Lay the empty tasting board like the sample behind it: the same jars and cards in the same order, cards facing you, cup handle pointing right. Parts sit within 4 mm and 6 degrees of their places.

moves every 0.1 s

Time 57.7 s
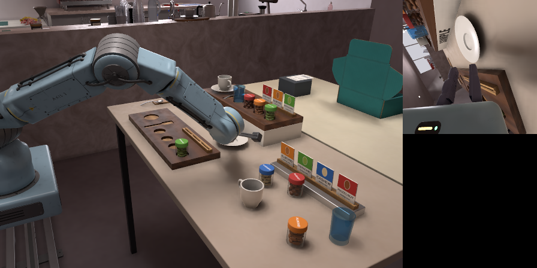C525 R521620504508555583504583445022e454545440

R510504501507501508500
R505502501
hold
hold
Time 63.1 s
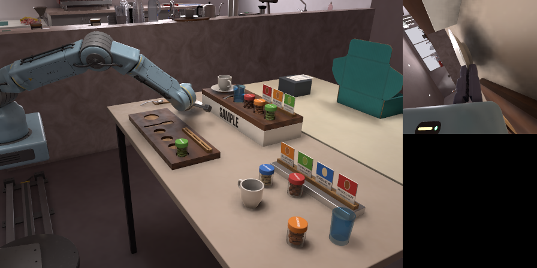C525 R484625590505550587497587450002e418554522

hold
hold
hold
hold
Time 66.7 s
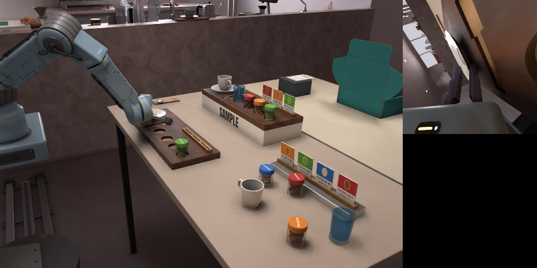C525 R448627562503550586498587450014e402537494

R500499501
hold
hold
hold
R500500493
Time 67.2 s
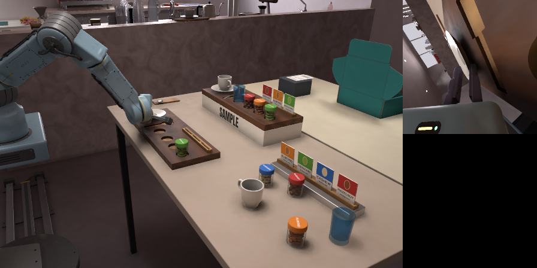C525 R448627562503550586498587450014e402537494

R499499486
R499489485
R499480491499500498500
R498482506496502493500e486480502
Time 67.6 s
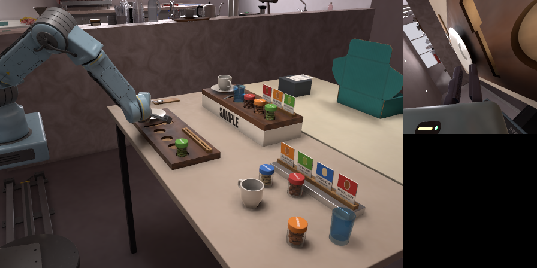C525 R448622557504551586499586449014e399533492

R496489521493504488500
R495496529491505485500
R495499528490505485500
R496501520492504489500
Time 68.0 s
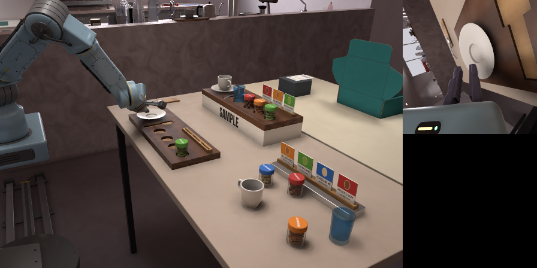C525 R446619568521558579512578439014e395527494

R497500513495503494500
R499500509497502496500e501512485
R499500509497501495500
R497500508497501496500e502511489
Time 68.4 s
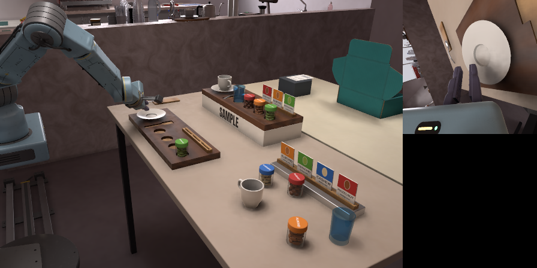C525 R445620573529561574516573434014e395531488

R495500510497501497500e501491513
R497501513496501496508e501476538
R498501516494502493500e500467558
R498500519492503492500e497466569
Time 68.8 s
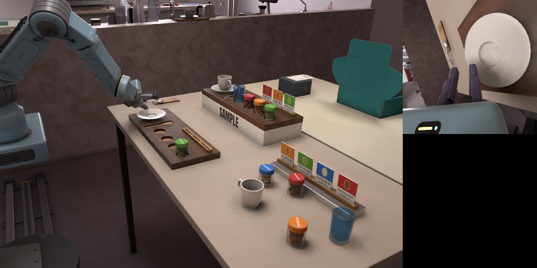C525 R444620578534563569520567429022e396524502

R497500520490504492500e493471570
R497500521489503492500
R496500521489502493500
R496500522489503494500
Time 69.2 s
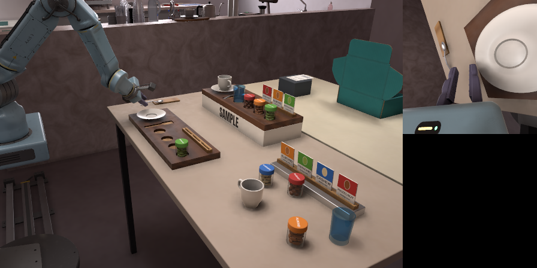C525 R442620587545568558524553419022e392513530

R495501522489503494500
R495500523488502494500
R495500521489502495500
R495500519490502497500
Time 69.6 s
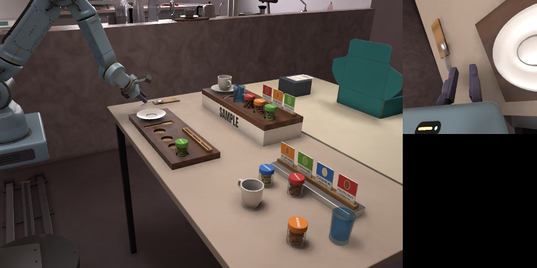C525 R440620597552573544525537410022e384510554

R496501517491501498500
R496501517492501499500
R496501516491501499500
R496500518491501499500
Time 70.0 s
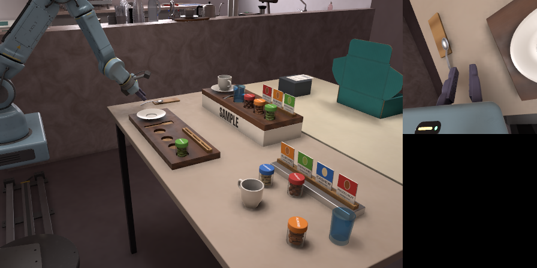C525 R438620604555577534524524406022e375510571

R495500520490501499500
R495500520489501499500
R494500522489501499500
R495500521490501499500
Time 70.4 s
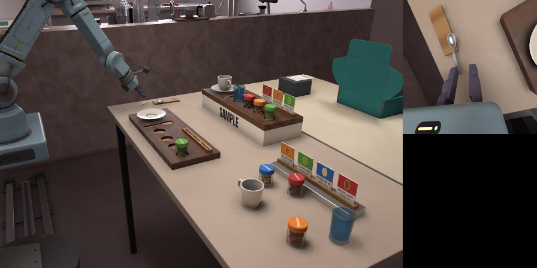C525 R436620613556580521523510403022e362513589

R496500519490501499500
R497499512
R499499504498500500500
hold
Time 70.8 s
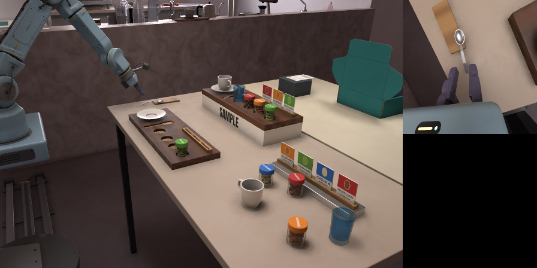C525 R435620619557581513522501402022e356516596

R500501500
hold
hold
R507510505
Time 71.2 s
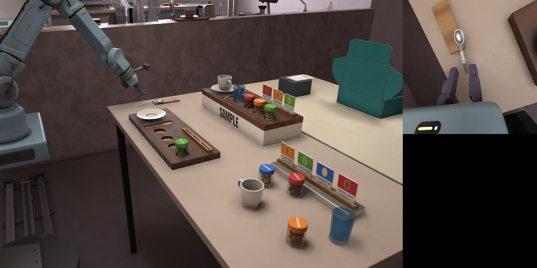C525 R435620619557581513522501402022e356516596

R513519510
R515521511500499500500
R512517508
R509514505
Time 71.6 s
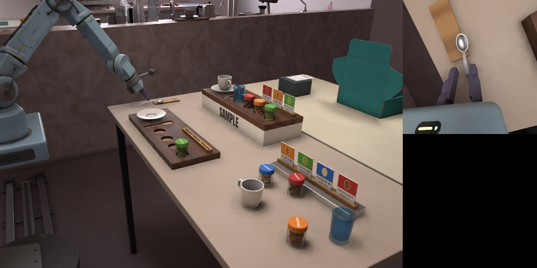C525 R440628623557581514523500403022e362524601

R507511503500500500478
R504505502
hold
R499500501
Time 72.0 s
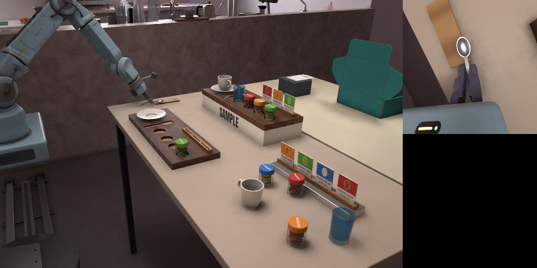C525 R442631624557581514523500403006e364526602

hold
hold
hold
R501491494
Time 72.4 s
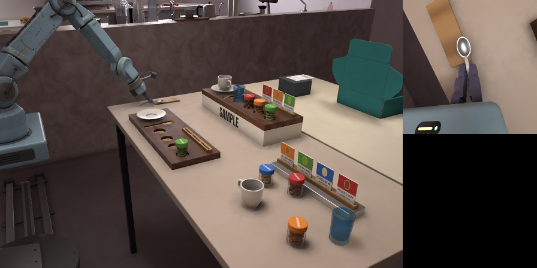C525 R442631624557581514523500403005e364526602

R503483487500499500500
R507482472500497501500
R511487459499496502500e517481467
R512490453499495502500e519482464
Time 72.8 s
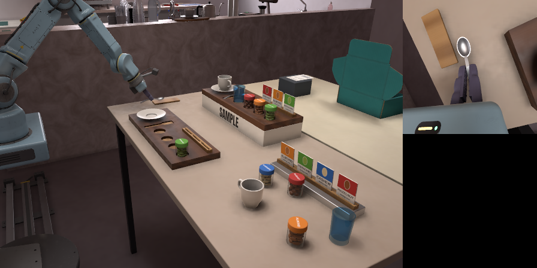C525 R445624614555582515526500403005e367519593

R511489449499495502500e521481458
R512489448500495502500e522482453
R511492452500495502500e521485451
R511495453500495502500e521489450
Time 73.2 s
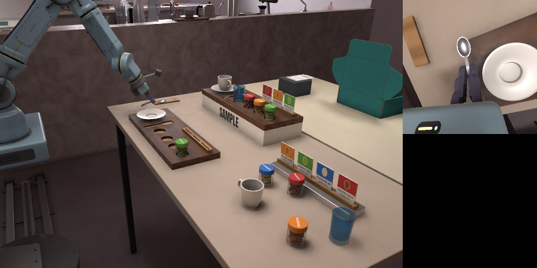C525 R450620592552584518534500406005e376512573

R512497452499496502500e521492449
R512499452499496502500e519495450
R512501452500495502500e516498455
R511501453500495502500e514500458
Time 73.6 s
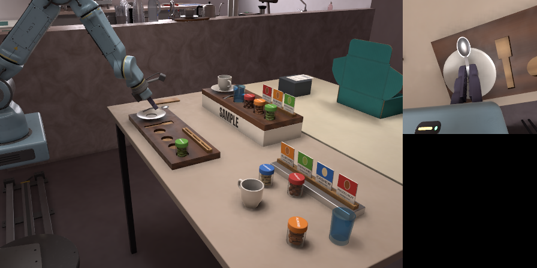C525 R455620571548585521540500408005e384509553

R510502455499495502500e512501460
R509504464499496502500e510504470
R506506473e508505482
R503505486e505503493
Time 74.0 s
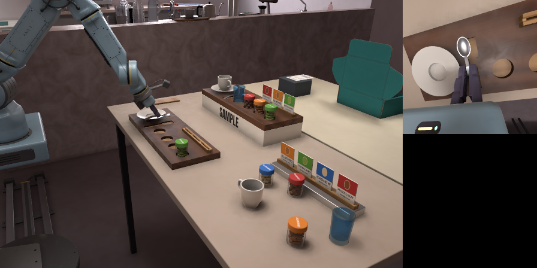C525 R459621555545587522545500411005e389511539

R501501495500499500500e502501498
Re500501500
hold
hold
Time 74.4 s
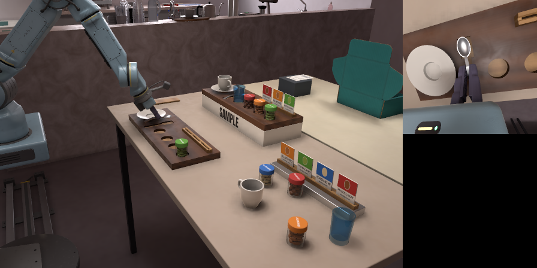C525 R459622553544587523546500411005e389511539

R500508501
R501515501
R501515501
R500511501
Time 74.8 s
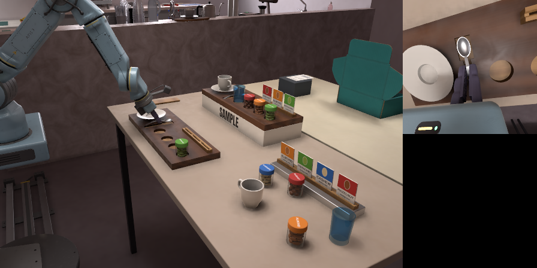C525 R459626554544587523545500411005e392514539

hold
R500502500
hold
hold
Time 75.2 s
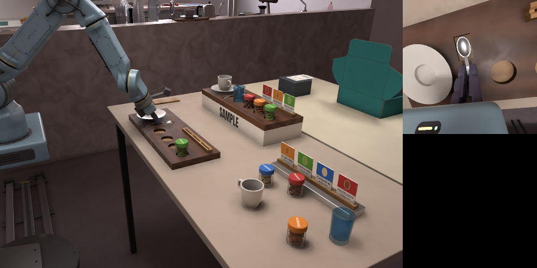C525 R459628554544587523546500411005e393515540

R500500500500500500510
R500500500500500500508
hold
hold
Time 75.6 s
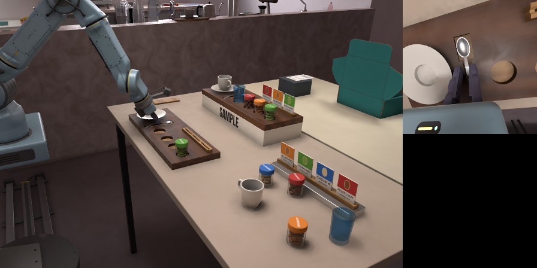C525 R459628554544587523546500411014e393515540

hold
R501499499
R501496498
R501485498e491491498
R500473499e483485506
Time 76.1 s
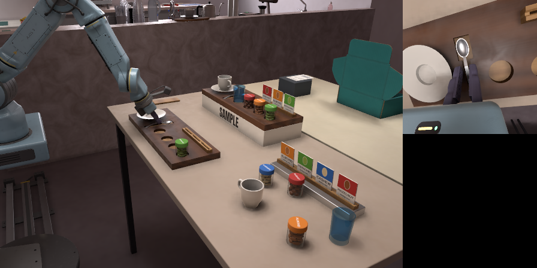C525 R460625553544587523546500411014e391513539

R500467501e478483513
R500467501e478484515
R500477500e484489511
R500490500
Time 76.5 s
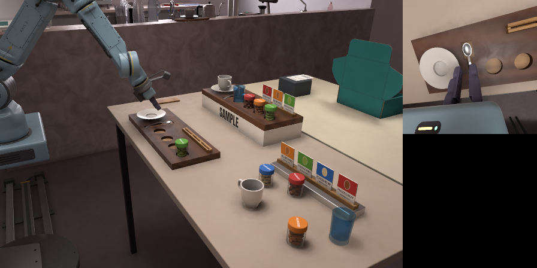C525 R459612553544587523546500411014e383507544

hold
hold
hold
B501496500
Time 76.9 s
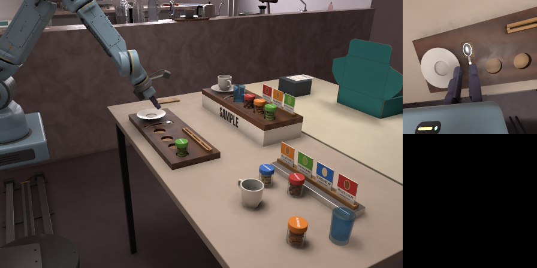C525 R459612553544587523546500411014e383507544

B501487500
B500476500
B500465500
B500455500
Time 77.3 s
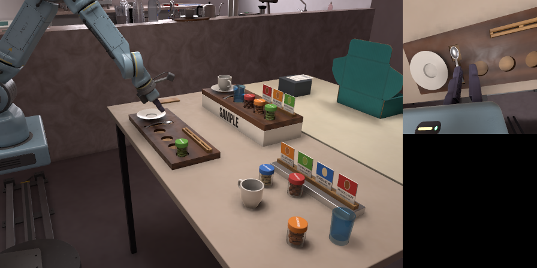C525 R465612543544587523546500411014e387507536

B500448500
B501442499
B501438499
B500436500
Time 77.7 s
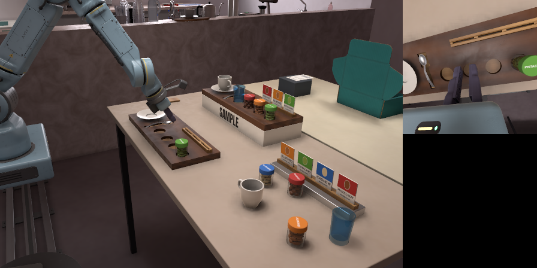C525 R477612519544587523545500411014e399507514

B500437500
B501440500
B501445500
B500452500
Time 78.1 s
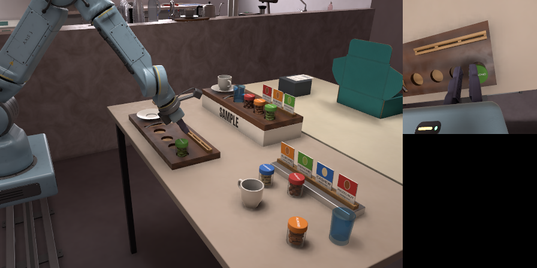C525 R487612499544587523545500411014e411507490

B500459499
B500469499
B500480500
B501491500
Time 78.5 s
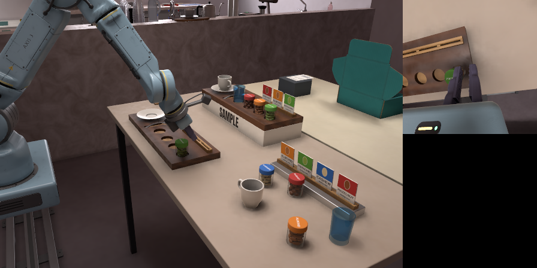C525 R494612486544587523545500411014e417507478

hold
hold
hold
hold
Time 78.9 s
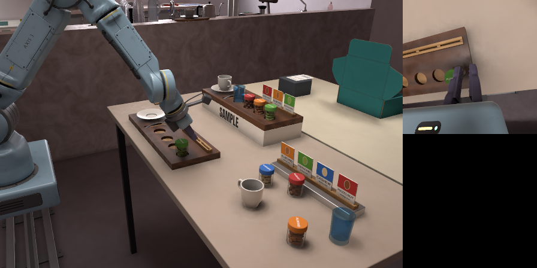C525 R494612486544587523545500411014e417507477

R504500491500504500540
R508500482500509500540
R513501473500513499540
R515501468500516499540
